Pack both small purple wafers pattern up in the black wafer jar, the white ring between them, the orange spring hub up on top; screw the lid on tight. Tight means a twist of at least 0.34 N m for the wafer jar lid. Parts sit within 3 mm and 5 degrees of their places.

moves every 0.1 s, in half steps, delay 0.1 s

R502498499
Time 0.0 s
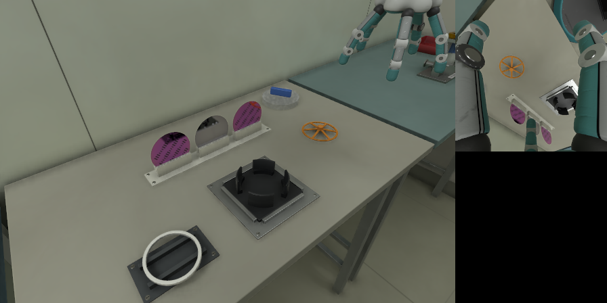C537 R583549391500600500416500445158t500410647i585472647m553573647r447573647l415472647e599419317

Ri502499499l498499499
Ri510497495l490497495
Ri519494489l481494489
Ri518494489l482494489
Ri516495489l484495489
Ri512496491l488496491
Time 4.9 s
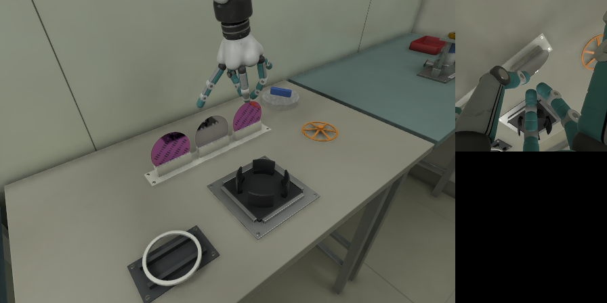C537 R510575408514598510559500419016t500483646i613463629m509513647r491513647l387463629e557456338

R502526499
R500528500t500501501m499498500r501498500
R502526499t500504501m497496500r503495500
R502520499m497495500
Rt500506500m496495500r504495500
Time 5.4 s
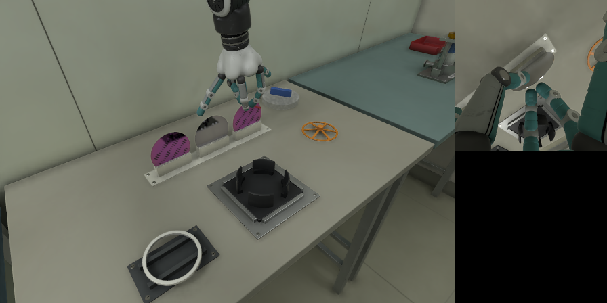C537 R509581408514598510559500419015t500484647i613463629m509512647r491512647l387463629e556460339

Rt500506499m496495499r504495499
Rt500506499m495494501r505494501
Rt500506500r505495501
Rt500501499m495496499r505496499
R504500500t500503498i497501503m496497495r504497495l503501503
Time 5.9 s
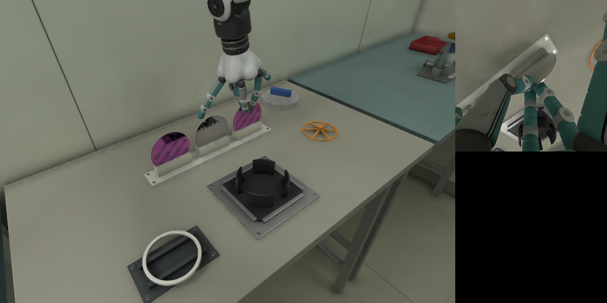C537 R509583408514598510559500419001t500492647i613463629m506506650r494506650l387463629e555461339

R504500500i496502504r504497494l504502504
R503488501t500504497i495502505l505502505
R502470499t500503498i494502505l506502505
R504450498i494502504l506502504
R504438495497502499500i496501503l504501503
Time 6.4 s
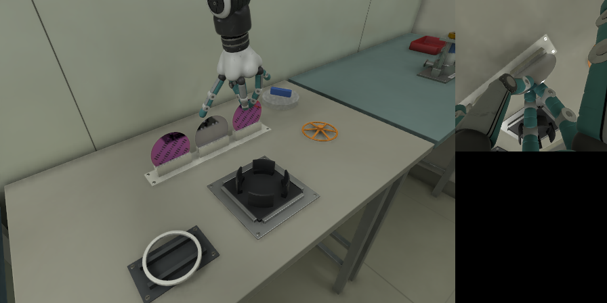C537 R509581408514598510559500419001t500493646i608465634m506506648r494506648l392465634e556460339

R504444491492512498500i497501502l503501502
R507462483486524496500i498501502l502501502
R509480479484530495500
R508488477484532495500
R510492476482534496500
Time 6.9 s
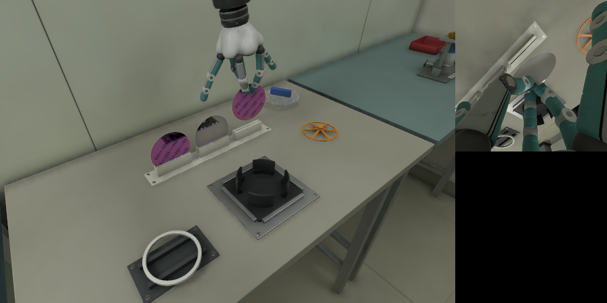C537 R511570405518598500546492412001t500493646i603467638m506506648r494506647l397467638e557456338

R509492475480534497500i499500500l501500500
R511492474481534499500
R512492475479532500500
R512492475480532502500
R512496475480534502500
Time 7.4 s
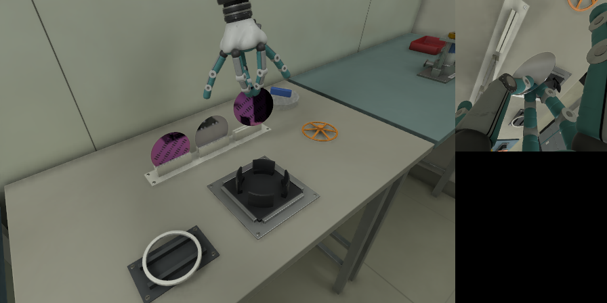C537 R512568398517596478517475405001t500493646i601467638m506506648r494506647l399467638e559459341

R513496473479534502500
R513498473480532504500
R513498473480532506500
R513498473480534506500
R514500472479534507500
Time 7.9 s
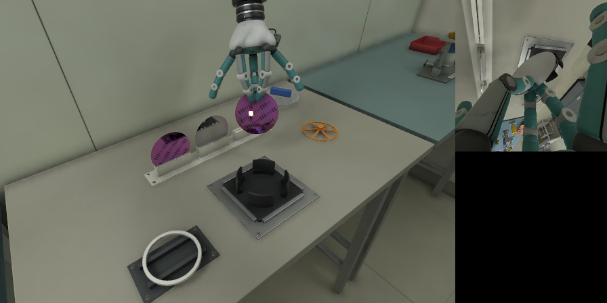C537 R515567390504591458489458410001t500493646i601467638m506506648r494506647l399467638e563459344

R514502472480532509500
R514504472481532510500
R513506470482532512500
R514508467480532513500
R514508467480532513500
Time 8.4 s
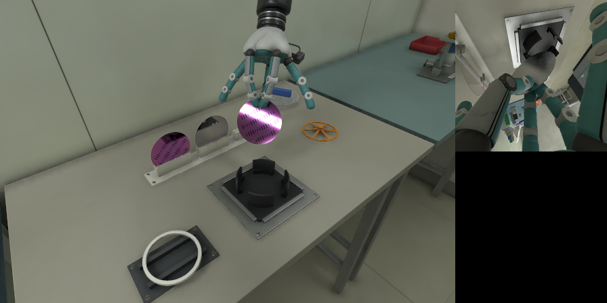C537 R517568382482581444468441426001t500493646i601467638m506506648r494506647l399467638e569456346

R514512467481532515500
R516514466481530515500
R517516464482530517500
R515518465483530518500
R516520462481528519500
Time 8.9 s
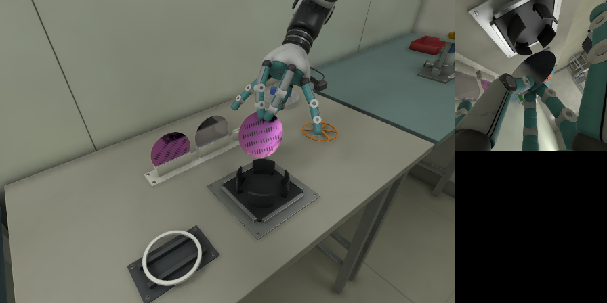C537 R519572373455566440459425449001t500493646i601467638m506506648r494506647l399467638e576454349

R517524459482526521500
R517528457481524524500
R516528457481522524500
R513522466485516519500
R510514476491510514500
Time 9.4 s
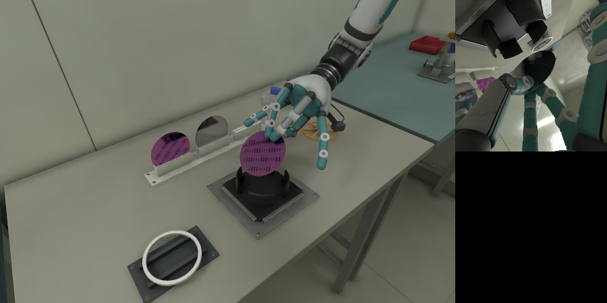C537 R522578363430544444465410473001t500493646i601467638m506506648r494506647l399467638e582459354

hold
R502500495
R501498497500500500500
hold
hold
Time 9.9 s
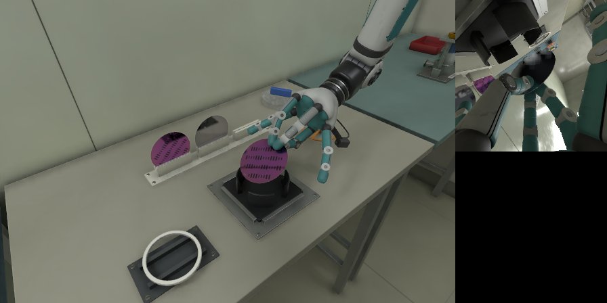C537 R523580360425538445470407478001t500493646i601467638m506506648r494506647l399467638e583462356

hold
hold
R501500497
hold
hold
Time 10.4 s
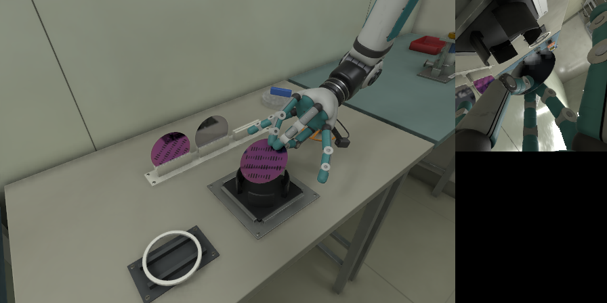C537 R523580360425538445470407478001t500493646i601467638m506506648r494506647l399467638e583462356

R502498499
hold
R502504499
R502514499
R502522499
R499524498
R499526498
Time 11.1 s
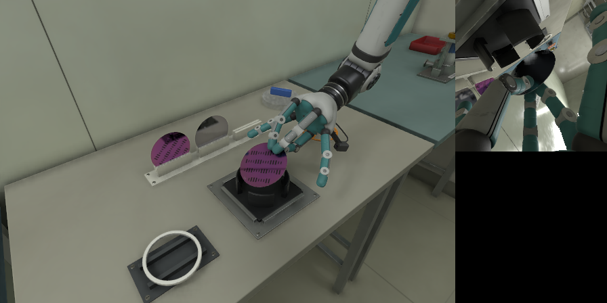C537 R523582360425538445470407478001t500493646i601467638m506506648r494506647l399467638e583465357

R501526497
R501524497
R500520496
R501514497t500501500m498498499r502498499
R502506499501500497500t500499500m500499500r500499500
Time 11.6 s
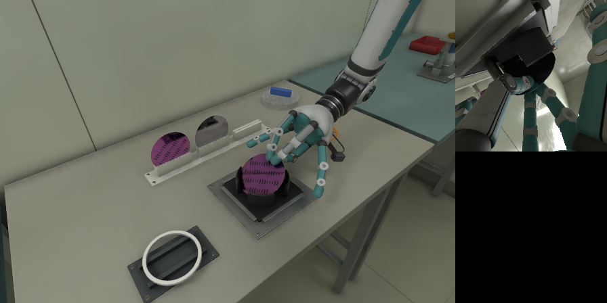C537 R523589359425537445470407478001t500493646i601467638m506506648r494506647l399467638e582471359

R502502499505500493500m500501500r500501500
R501500497509500488500m500501500r500501500
R501502497513500482500t500499500m501501500r499501500
R502504499518500474500t500498500m501501500
R500506500522500472500t500495500i501500500m503504499r497504499l499500500
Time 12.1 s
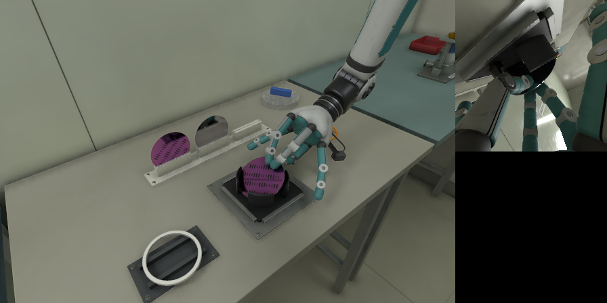C537 R523592359429547448462412472004t500491646i601467638m507508648r492507648l399467638e580467357

R499510498522500472500t500493500i506498496m503506499r497506499l494498496
R501514497521500471500i508497494m502505499r498505499l492497494
R503516496519500472500i508497494l492497493
R503514501518500474500i506498495m500501500r500501500l494498495
R506512503515500478500
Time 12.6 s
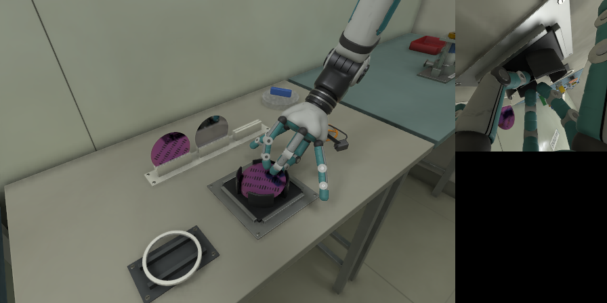C537 R523596359444572459442431457016t500484646i609465633m510513647r490512647l392465633e575456349

R509508504514500483500i502500498l498499498
R511506503509500488500i501500499l499500499
R510502506507500492500
R513502507
R511500503501500497500
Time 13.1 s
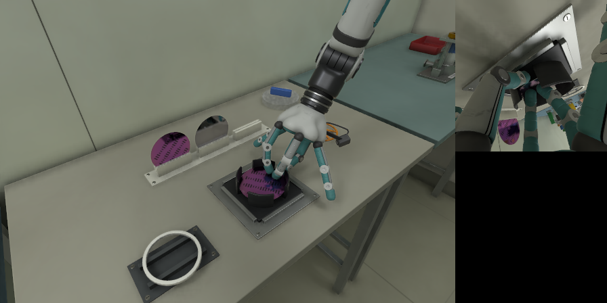C537 R525599361455583467433444451016t500484646i612464630m510513647r490513647l388463630e572453346

hold
hold
R502498499
hold
R502492499
R502484499
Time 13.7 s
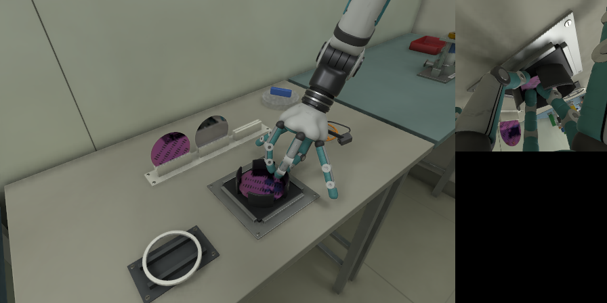C537 R526599362456584468432446451016t500484646i612464630m510513647r490513647l387463629e573452346

R502468499
R501452497
R493446490502496499500t500496501m502503500r498503500
R478454480504492495500t500493501m504506500r496506500
R459466465507488492500t500490500m506509500r494509500
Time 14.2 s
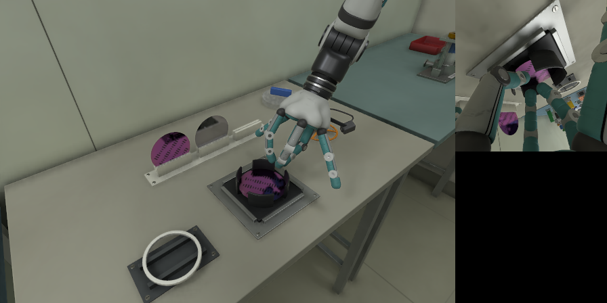C537 R525590361457584468433446449017t500483646i612464629m510513647r490513647l387463629e574445341

R439474451511482487500t500489500m507510500r494510500
R430478442512478484500t500489500m507510500r493510500
R428482439514476483500t500489500m507510500r493510500
R427488440515476485500t500489500m507510500r493510500
R426492438516478487500t500489500m507510500r493510500
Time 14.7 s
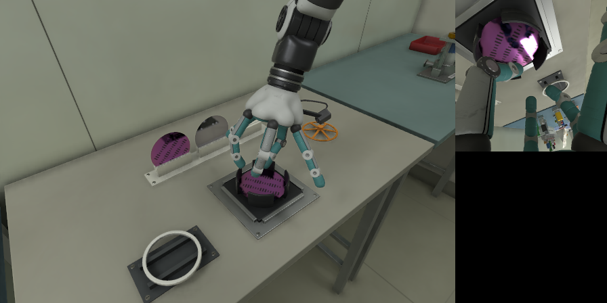C537 R512584350470591470436458436046t500469647i612464629m518525647r482525646l387463629e564439327

R427498437517478489500t500489500m507510500r493510500
R427504437517476489500t500489500m507510500r493510500
R427510437517476489500t500489500m507510500r493510500
R428516439518478491500t500488500m507510500r493510500
R428520439518478491500t500488500m507510500r493510500
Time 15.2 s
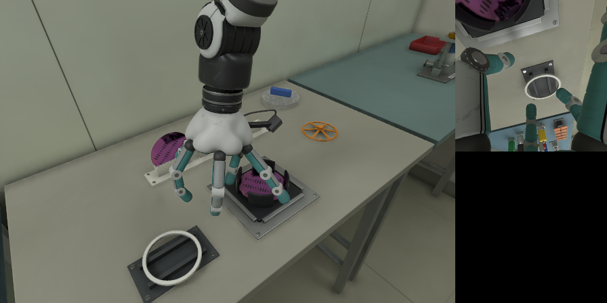C537 R490585332489598482449479417084t500450647i612464629m529541647r471540647l387463629e550441313

R431526440519478492500t500488500m507510500r493510500
R437526446517480493500t500491500r494508500
R448524453515482494500
R460518465512486496500m502502500r498502500
R475510475508492498500
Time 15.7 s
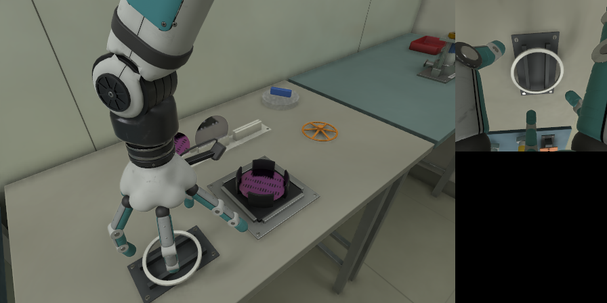C537 R473591318499600496465496406115t500434647i612464629m538553647r462553647l387463629e537450301

R488504486504496500500
hold
hold
hold
hold
